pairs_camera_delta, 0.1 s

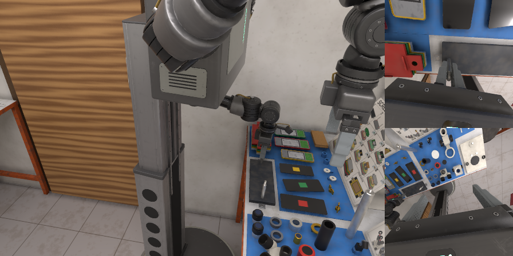R 271 26 523, -1 85 53, -34 49 -80, 110. L 303 114 1182, -1 85 53, -36 49 -80, 11. Base. Camera 775, 1 -85 -53

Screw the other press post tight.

R: position x=+0 y=+0 z=+0 | L: position x=-1 y=+0 z=+1 rotation rx=-0.2 ry=+24.2 rz=+15.0 grip=-11 | base forward=+0 left=+0 turn_left=+0.0
